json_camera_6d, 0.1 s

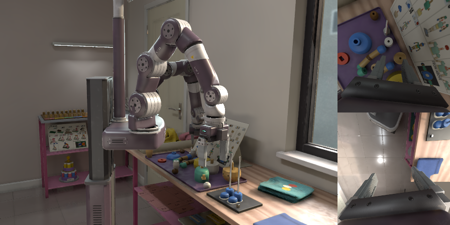R 154 163 1048, -1 99 15, 78 -8 62, 94. L 179 185 1918, 5 85 53, 99 3 -14, 45. Base. Camera 606, 1 -99 -15
{"right": {"position": [0.154, 0.163, 1.048], "rotation": [-0.626, -0.128, 0.769, 0.780, -0.084, 0.621], "gripper": 0.094}, "left": {"position": [0.179, 0.185, 1.918], "rotation": [0.135, -0.527, 0.839, 0.990, 0.032, -0.138], "gripper": 0.045}, "base": [0.000, 0.000, 0.000]}

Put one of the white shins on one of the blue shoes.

{"right": {"position": [0.154, 0.163, 1.049], "rotation": [-0.626, -0.127, 0.769, 0.780, -0.084, 0.621], "gripper": 0.094}, "left": {"position": [0.168, 0.195, 1.973], "rotation": [0.087, -0.536, 0.839, 0.996, 0.024, -0.088], "gripper": 0.045}, "base": [0.000, 0.000, 0.000]}
